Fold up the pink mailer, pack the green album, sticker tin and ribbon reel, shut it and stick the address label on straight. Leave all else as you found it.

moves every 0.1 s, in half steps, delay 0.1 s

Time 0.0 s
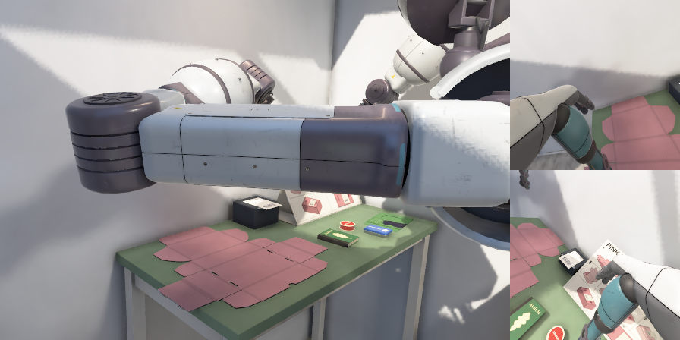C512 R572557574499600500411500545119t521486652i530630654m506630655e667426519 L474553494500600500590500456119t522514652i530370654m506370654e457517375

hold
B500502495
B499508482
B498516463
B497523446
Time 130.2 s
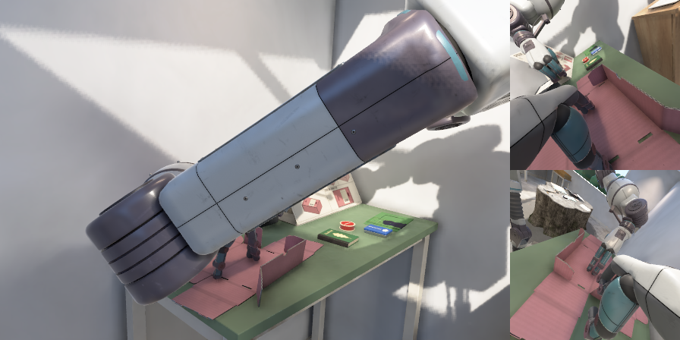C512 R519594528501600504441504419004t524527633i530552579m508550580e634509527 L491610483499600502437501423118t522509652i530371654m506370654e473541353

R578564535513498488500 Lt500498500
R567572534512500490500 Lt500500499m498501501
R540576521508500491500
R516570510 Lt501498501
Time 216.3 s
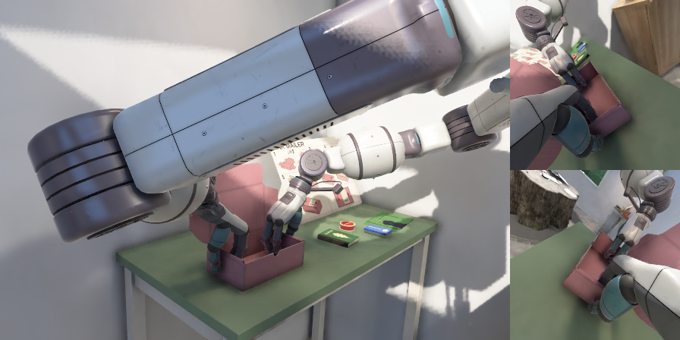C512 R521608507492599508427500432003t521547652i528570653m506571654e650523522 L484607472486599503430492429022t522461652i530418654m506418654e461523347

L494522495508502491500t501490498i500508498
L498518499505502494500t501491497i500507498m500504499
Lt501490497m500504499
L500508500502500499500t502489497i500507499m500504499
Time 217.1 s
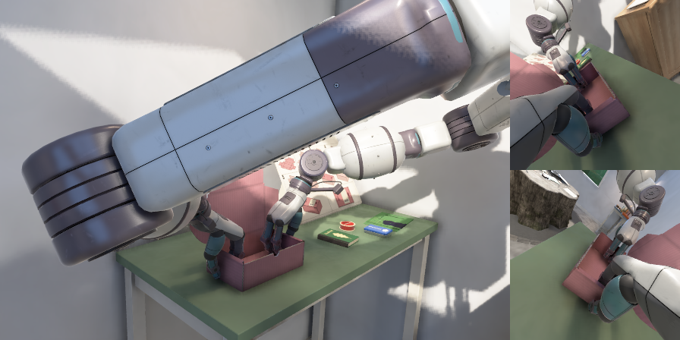C512 R521608507492599508427500432003t521547652i528570653m506571654e650523522 L483610471491599509429500430014t522457651i530423653m506422653e463526342

Lt502484495i500509497m500505498
Lt503482494i500510497m501506498
Lt503481494i500511497
hold
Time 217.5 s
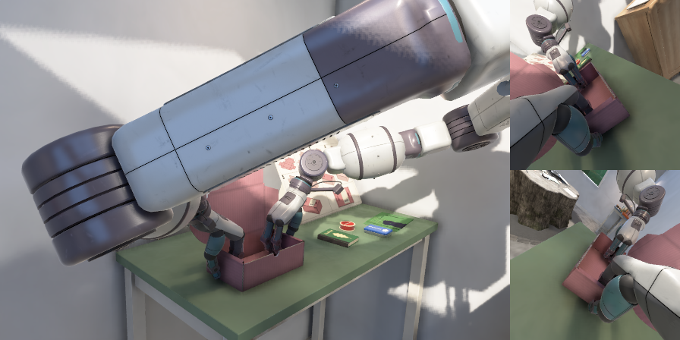C512 R521608507492599508427500432003t521547652i528570653m506571654e650523522 L483610471491599509429500430012t522456651i530424653m506424654e463526342

Lt503480493i500512496m500507498
Lt503479492m500507497
Rt504534484
Lt503477492i500513496m500507497
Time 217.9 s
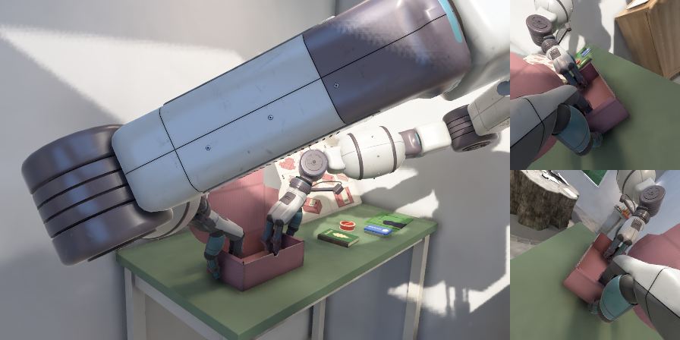C512 R521608507492599508427500432003t521547652i528570653m506571654e650523522 L483610471491599509429500430011t522456651i530425653m506424654e463526342

hold
Lt503476491i499514495
Lt503475490i499515495m500508497
hold
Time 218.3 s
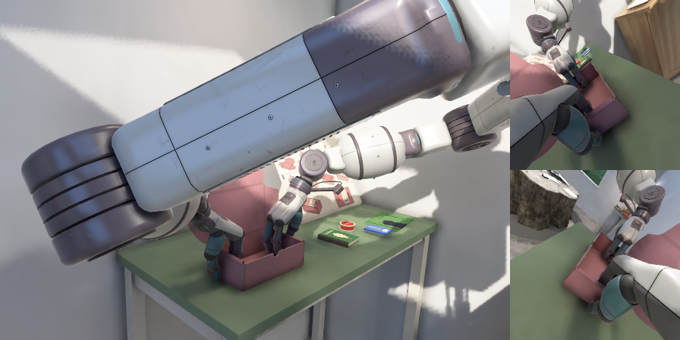C512 R521608507492599509427500432003t521547652i528570653m506571654e650523522 L483610471491599509429500430010t522455651i530425653m506424654e463526342

Lt504474489i500515494m501508496
R498500501t502521492i501487495m501493497
R500498500t500504499i500498499m500499499 Lt505472488i500516493m501509496
R499494498500498500500t500499500i500501500m500501500
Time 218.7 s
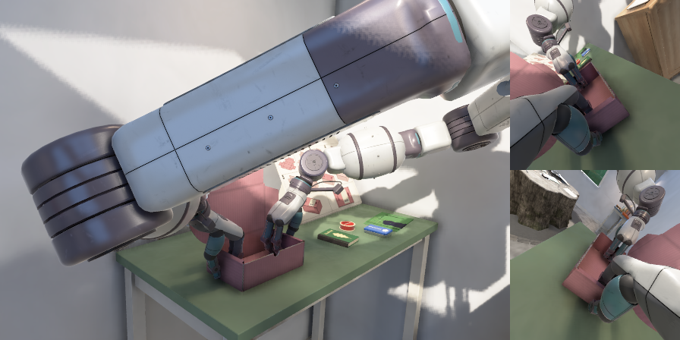C512 R521608507492599509427500432004t521546653i528570654m506571654e650523522 L483610471492599509429500430009t522454651i530426653m506425654e463526342

R499490496 Lt504472488i499517494
R497484497t500500499i500501500m500501500 L502506501t504471488
R498478499t500501499m500502500 Lt505470487i499518493m500510496
R496464499t500499499i499504500m500504500
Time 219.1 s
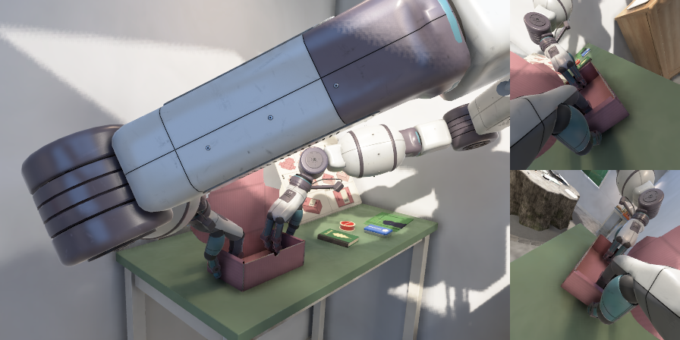C512 R521606506492599509427500432009t521542653i528571654m506572654e650522522 L483610471492599509429500430008t521454651i529426653m506425654e463526342

R494440502t501494499i500509500m500508500
R492420502t501489500i501512501m500510501
R493410504t501486500i502513501m500511501e503458518
R491422490498500501500t500488501i502512501m500511501
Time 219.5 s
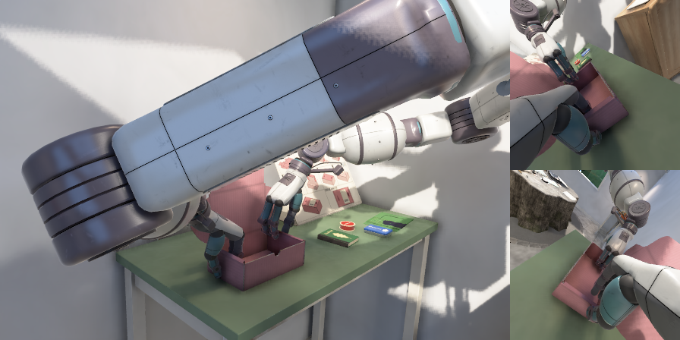C512 R520593506491599509427500431028t522533653i528582654m506582654e651518524 L483610471492599509429500430006t522453651i529426653m506425654e463526342

R486446454492500507500t500490500i501512500m500511500
R479476417483498512500t500491501i501511500m500511500
R475492403479498515500t500494500
R465498404479498515500i500502500e483534486
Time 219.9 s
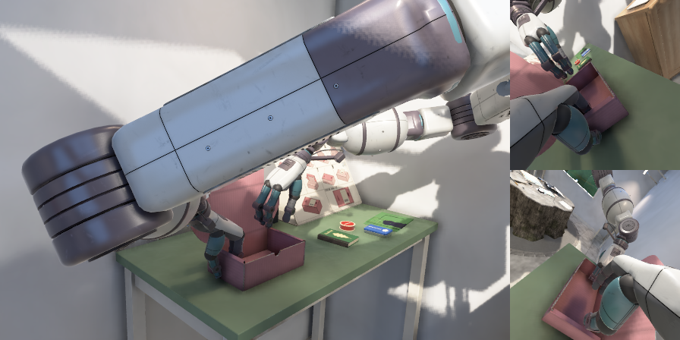C512 R517583495486599502428491431056t522520653i530597655m506596655e651515525 L483610471492599509429500430006t521453651i529426653m506425654e463526342

R456508409481498514500e474538483
R448514413481496514500e464546478
R445520414479496515500e462554472
R451518429483498513500
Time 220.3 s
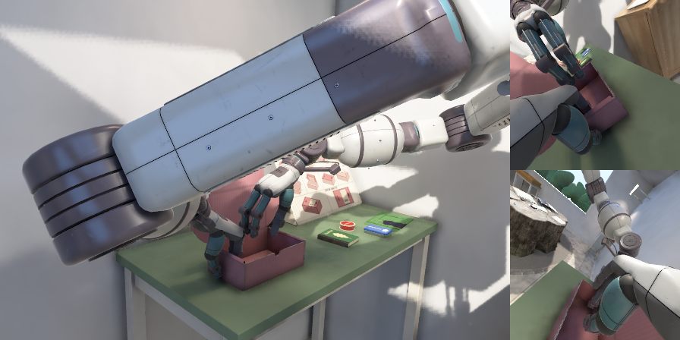C512 R507584477476597489431475432055t522518653i530598655m506590653e646523522 L483610471492599509429501430006t522452651i529426653m506425654e463526342

R469516453m500515504 Lt505471487i501521492m501513494
R486510488497500503500m499514503
Rm499507501
R502502501
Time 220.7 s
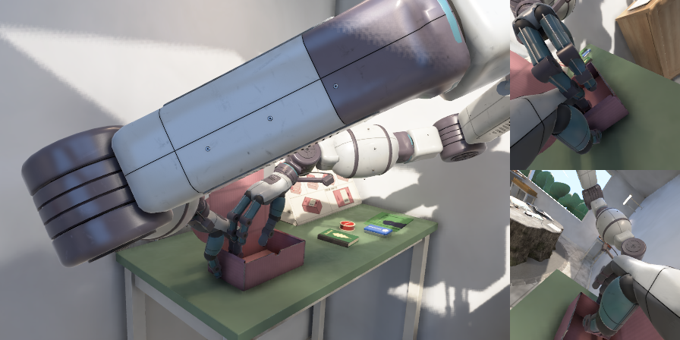C512 R502586469472594482433467433061t522518653i530598655m506600655e642529518 L482610471493599509429501430005t523451651i531427653m507426654e463526342

Rm500502500
Rm500500499
R498500501
R498498501m500499500
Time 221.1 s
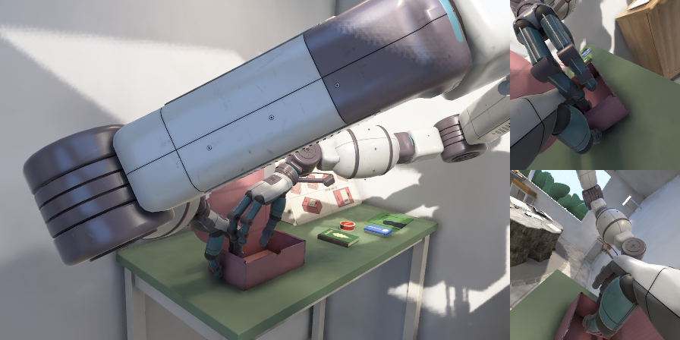C512 R502586469472594482433467434061t521518653i530598655m506602655e642530518 L483610471492599509429501430004t523451651i531427653m507426654e463526342

Rm500499500
R498498501m500498500
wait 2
Rm500499500
Rt500514500i501489501m499488501
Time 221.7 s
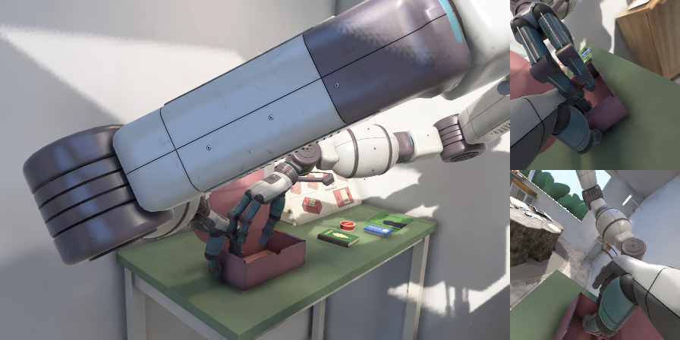C512 R501585469472594482433467433060t521518653i530598655m506599655e641530518 L483610471492599509429501430004t523452651i531427653m507426654e463526343

Ri502483498m499484497
Ri502481496m500481494
Ri501481495m501482493
Ri500482493m501483492
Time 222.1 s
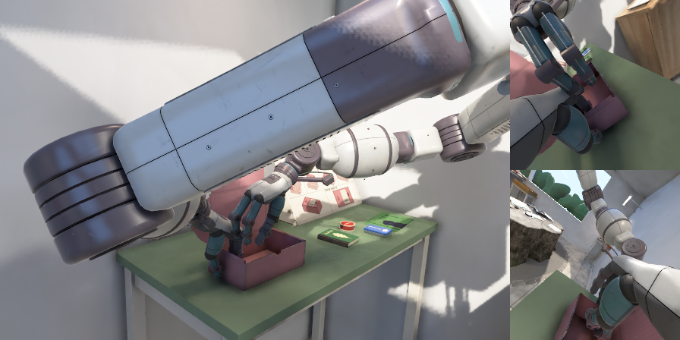C512 R501585468472594482433467433029t522531653i532579652m506583651e641530518 L483610471492599508429500429005t523452651i531427653m507426654e463526343

Ri499483492m501483491
Ri498483491m500484490
Ri498484490m500485489
Ri498485489m500486489
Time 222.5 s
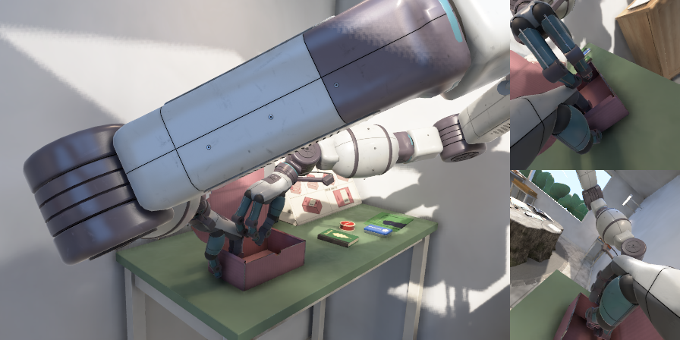C512 R501585469472594482433467433006t522532653i530555642m507562640e641530518 L483610471492599509429500429004t523452651i531427653m507426654e463526343

Ri498488489m500487488
Ri499492491m500488487
Ri499495493m501489487
Ri500496493m501491486
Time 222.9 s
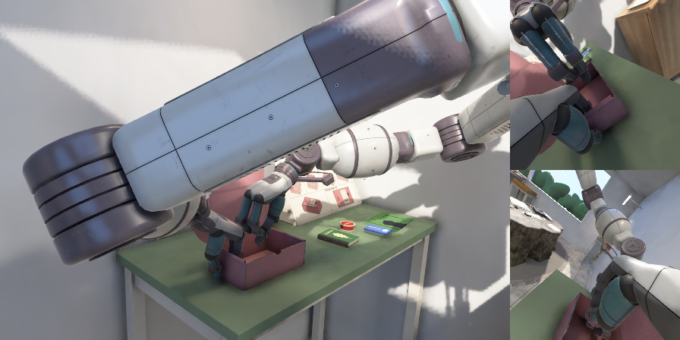C512 R501585469472594482433467434000t521530653i528542630m507545624e642530518 L483610471492599509429501430004t523452651i531427653m507426654e463526343

R491512492i500497493m500492486
R477534478i500497494m500495488
R467552466t500502500i499498494m500497490
R466554464t500503499i499499494m500499491
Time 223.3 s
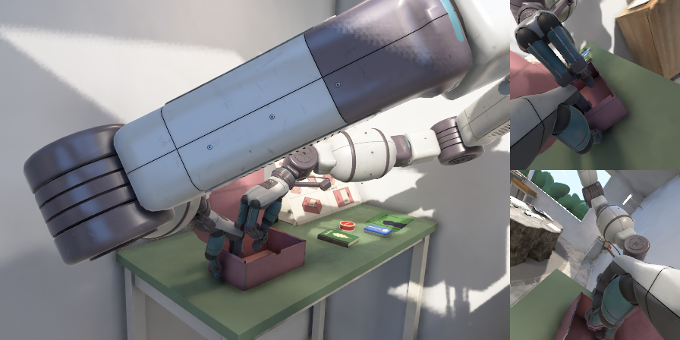C512 R499589466472594482433467434000t522530653i528538622m507536608e639531517 L483610471492599509429501430004t523452651i531427653m507426654e463526342

R473550475i500499494m500500492
R485544486i500499494m500500493e481518487
R496538495i500499494m500501494
R501532502i500499494m500502494
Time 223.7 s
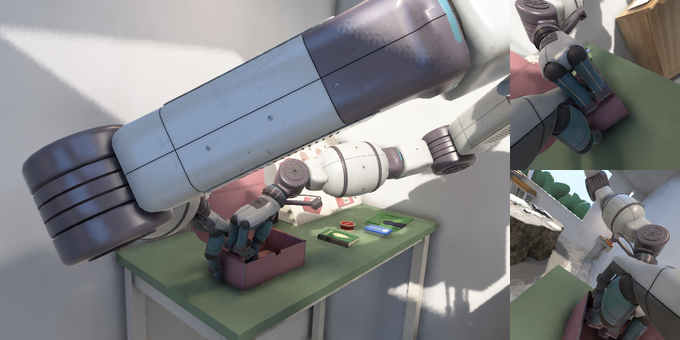C512 R494599461472594482433467434000t522532652i528538615m507537599e633537513 L483610471492599509429501430004t523451651i531427653m507426654e463526342

R500530500i500499493m500502494
R500532500i500499493m500502494
R500534500i500500494m500503495
R500536500i500501494m500503495
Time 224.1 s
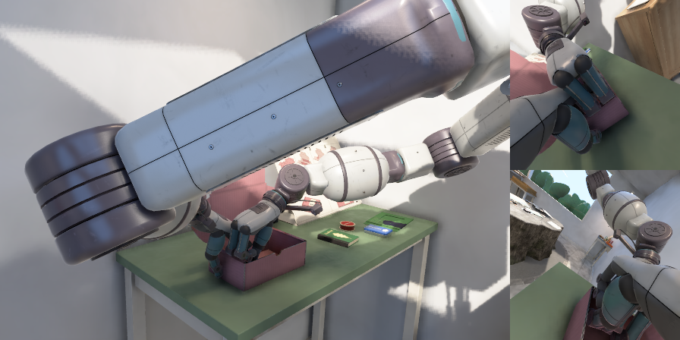C512 R494602462471594482433466434000t522531652i528537605m507540591e633539512 L483610471492599509429500430003t522451651i531428653m507427653e463526343

R500538500t500502500i501502496m500503496
R502538499i501503497m500504496
R502538499i501505498m500504496 Lt505472488i498518493
Ri500506499m500504496
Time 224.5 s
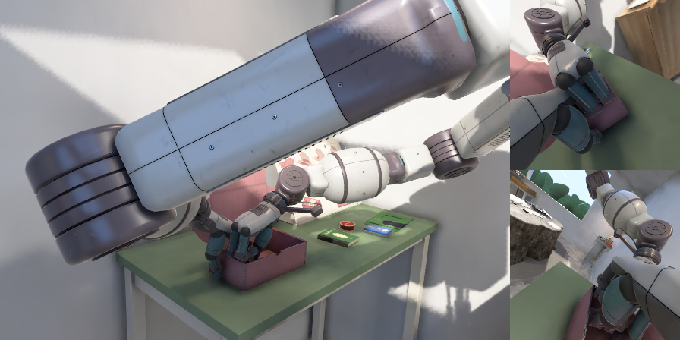C512 R494603462471594481433466434000t522533652i529539595m507544585e633540511 L483610471492599509429501430003t522451651i531428653m507427653e463526343

Ri500506500m500504496
R500534500i500506499m500504496
Ri500505498m500502498 Lt507472487
Rt500485501i500501500
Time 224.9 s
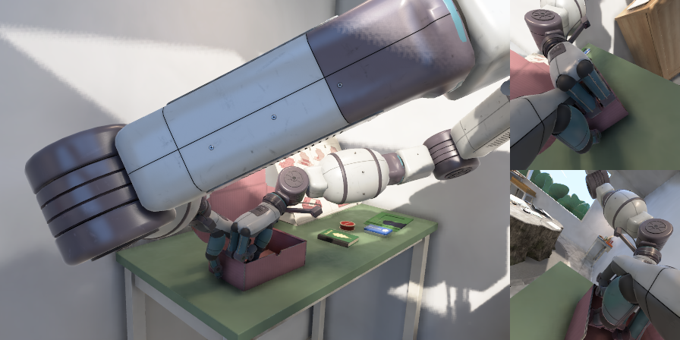C512 R494603462471594481433466434000t522533652i529547588m507550580e633540511 L483610471492599509429500430003t521451651i529428653m507427653e463526343

Rt500506500i500497503
Rt502528496m501500501
Rt502531495i501502495
Rt504530492i500502495
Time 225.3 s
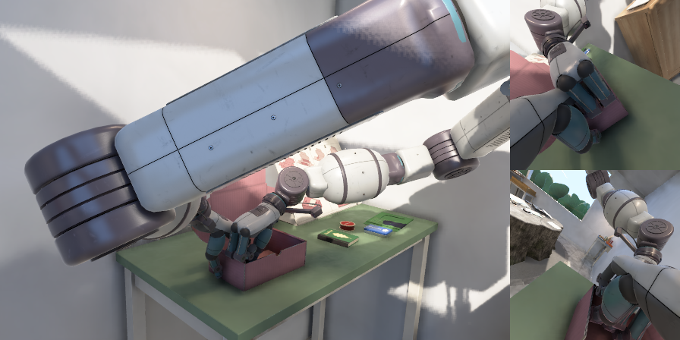C512 R494603462471594481433466434000t522545652i529546587m508550580e633540511 L483610471492599509429500430003t521451651i529428653m507427653e463526343

Rt506529491i500502494m499500500
Rt506529490i500502494m499498500
Rt504529489m499496498
Rt501529488i501503497m499493496
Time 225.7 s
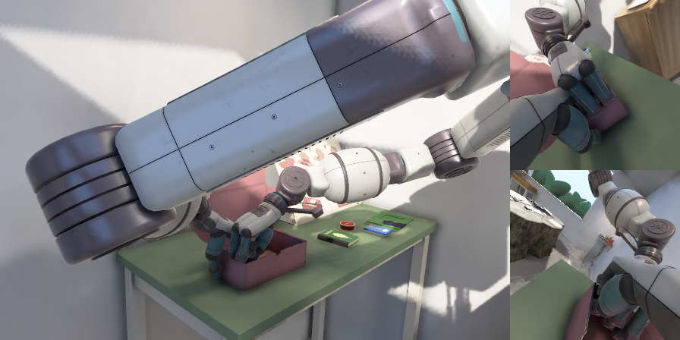C512 R495603463471594484433468433000t524551652i530550579m507552581e633539511 L483610471492599509429500430003t521451651i529428653m507427653e463526343

Rt500530488i500502500m500493496
Rt499530488i500501502m500493496
hold
hold
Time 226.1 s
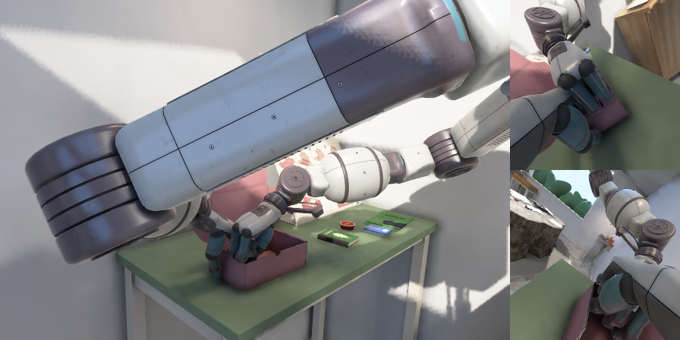C512 R495603463471594484433468433000t524553653i530553578m507547581e633539512 L483610471492599509429500430003t521451651i529428653m507427653e463526343

hold
Lt507477491i500514495m500509496
Lt507483494i500509497m499507497
Lt506490497i500505499m499505498
Lt505495498i500501499m500503498
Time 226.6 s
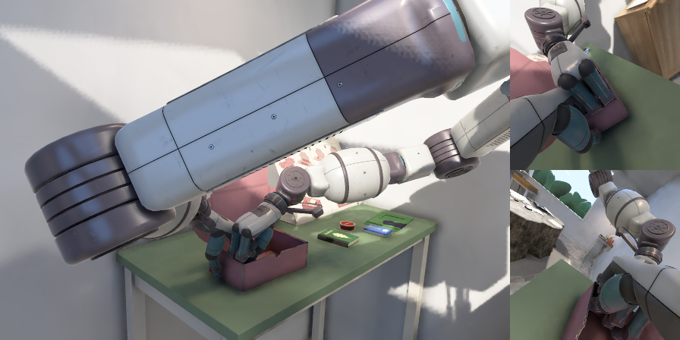C512 R495603463471594483433467433000t524554653i530553579m507545580e633539511 L483610471491599509429500430004t521452651i529429653m506427654e463526343

Lt505497499i500499500m500502499
Lt504498500i500498500
Lt502499500i500497501m500501499
Lt501499500m500501500
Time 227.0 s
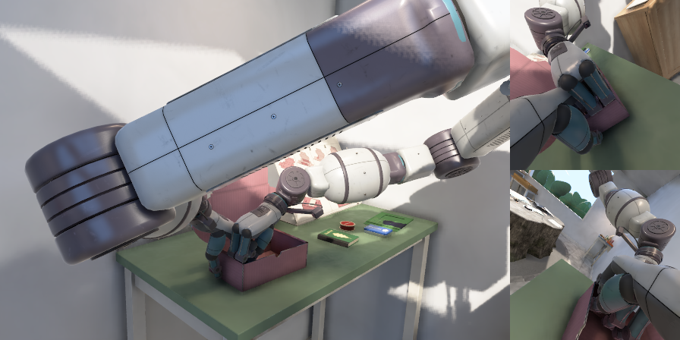C512 R495604463471594483433467433000t524554653i530553579m507545580e633540511 L483610471491599509429500430006t524454652i529428653m505426654e463526343

Lt500499500i501496502
hold
R499528496t500500499m501507502 Lt500499500
R501530496t498494501m501508504
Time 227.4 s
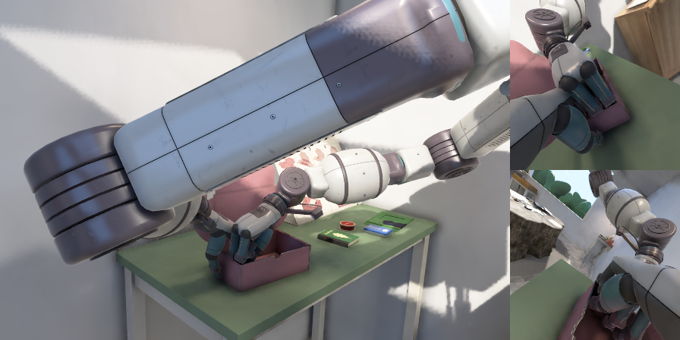C512 R494604462470594483433467433000t523557652i530554579m507545580e633540511 L483610471491599509429500430008t523455652i530428653m505425654e463526343

R501532496t497489501m501508503 Li500497501m500503499
R501534496t498495500m500506503
Rt502507497m500502500 Lt499497499
R501532496500498494500t504513496m499496498
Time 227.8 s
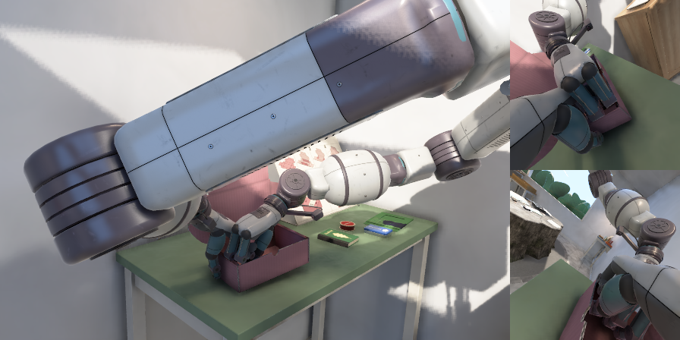C512 R494604462469594483433466434000t521549653i530552580m508555582e634541510 L483609471491599509429500430009t523457653i530429653m505427654e463526343

Rt503512496m498492497
R501532498t502508497m497492497
Rt501506497m497492496
Rt488492502m498494496
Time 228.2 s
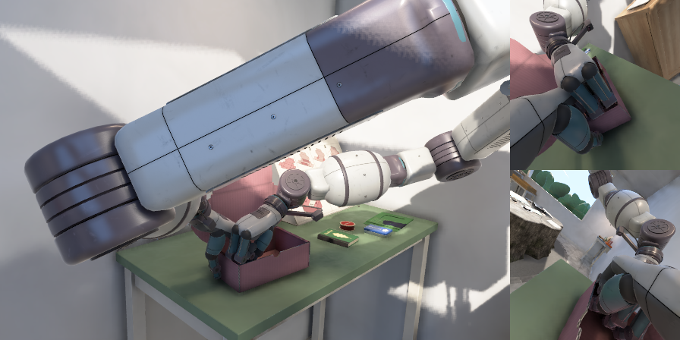C512 R494604462469593482434465434000t524558650i530553580m507549580e634541510 L483609471492599509429500430008t522456653i530428653m505426654e463526343

Rt483474503m500497497
Rt485477503m502503498
Rt496479502m504507502
Rt504479501m504508504
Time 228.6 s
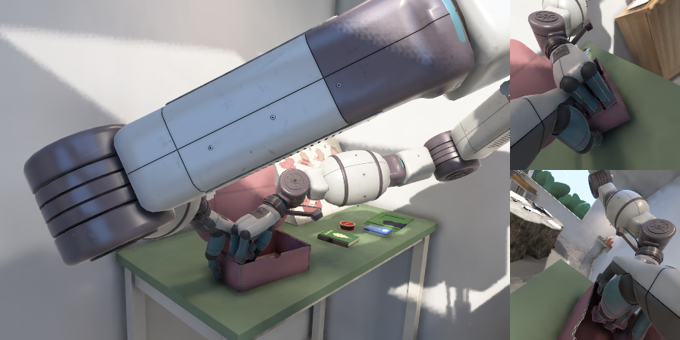C512 R494604462469594483434466433000t509537653i530552580m506546578e634541510 L483610471492599509429501430008t522455652i530428653m505425654e463526343

Rt506486501m503508504
Rt505494500m500506504
Rt507494501m497501504
Rt510492501m496496504
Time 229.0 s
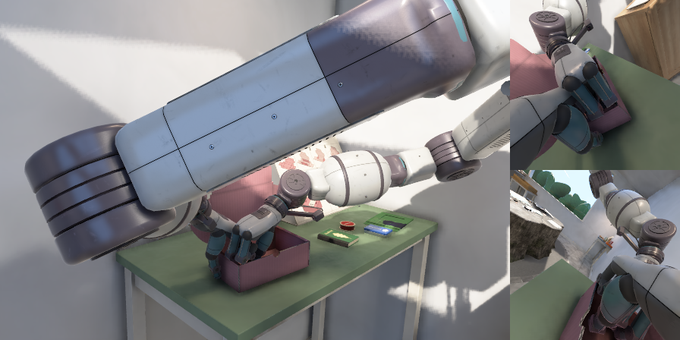C512 R495605462469593483434466433010t512524654i530552580m510555580e634541510 L483609471491599509429500430009t522457653i530429653m505426654e463526343

Rt511492501m496494500
Rm496492497
Rt507495500m497492496
Rt509496500m500494496
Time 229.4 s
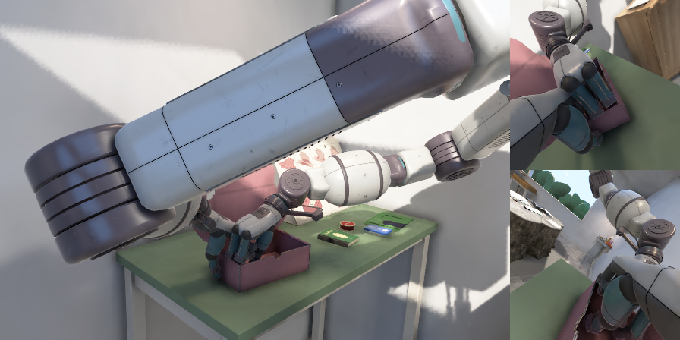C512 R494604462469593483434466433012t522518655i530552580m506549581e634541510 L483610471492599509429500430008t522456653i530428653m505426654e463526343

hold
R504530499 Lt500489497i500502500m501505499
R504524501t500498500m504508503 Lt502477492i500510497m501509497
R504510501t500498500 Lt504466485i499518493m501514494
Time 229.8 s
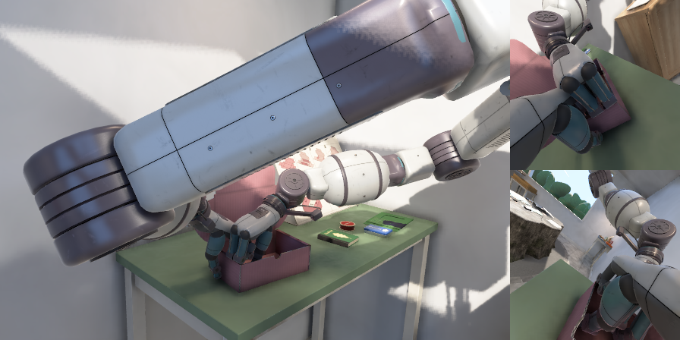C512 R494604462469594483434466433012t528516655i530552580m506544579e633541510 L483610471492599509429501430007t522454652i530428654m505425654e463526343

R504490499t499498500m503508503 Lt504466484
R500464500t499497500m501507503e499476517 Lt504465484i500517493m501514494
R502438506m499502500e503462524
R518426518t500499500m498497499e519456528
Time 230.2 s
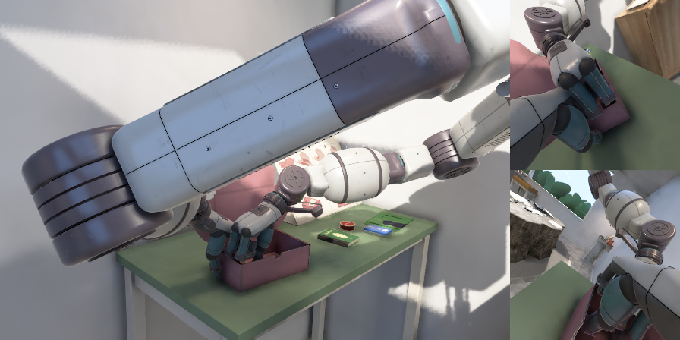C512 R494601462471594483433467433019t527514655i530552580m510555582e633539512 L483610471492599509429500430004t522453652i529430653m506426654e463526342

R535424531m498495498e538458528
R535440533m499496498e538466522
R522472518
R507496502
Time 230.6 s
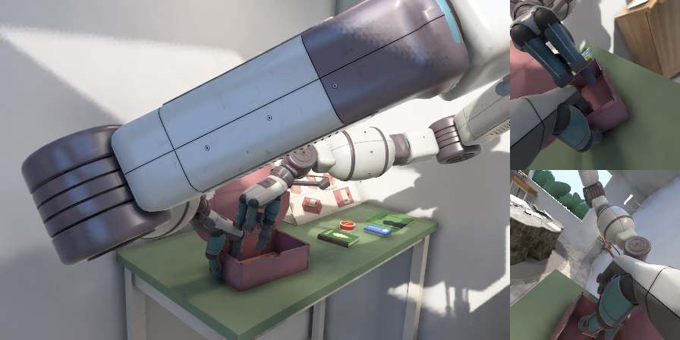C512 R499586467471594483433468433018t527513655i530552580m508551581e639530518 L483609471491599509429500430004t523452652i531430653m506426654e463526343

hold
hold
hold
hold
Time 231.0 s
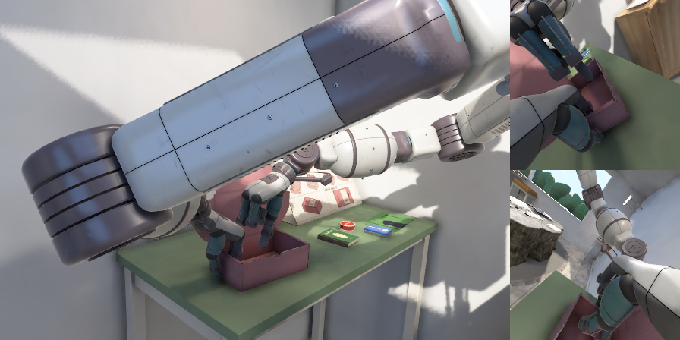C512 R500585467472594483433468433017t527513655i530552580m508550580e640529518 L483609471491599509429500430004t523452652i531430654m506426655e463526343

R502506499
R502508499
hold
hold
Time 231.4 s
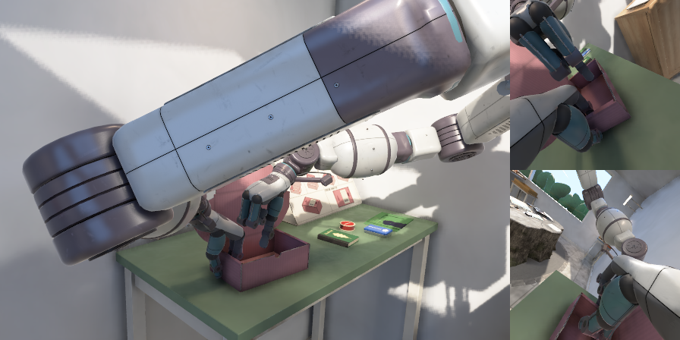C512 R500585467472594483433468433018t527513655i530552580m508550580e640530518 L483609471491599509429500430004t523452652i531430654m506426655e463526343

hold
R532502530503500497500t495498498i500495526m500503536 L502506499498514501500t502479491i499511496m500509496
R566502559507498496500t495494498i501518561m498552573 L504504501498526501500t500496499i500502500m500502500
R585500581509498495500t496491499i501561569m498555564 L507500502498522501500t500501500i501500500m500499500
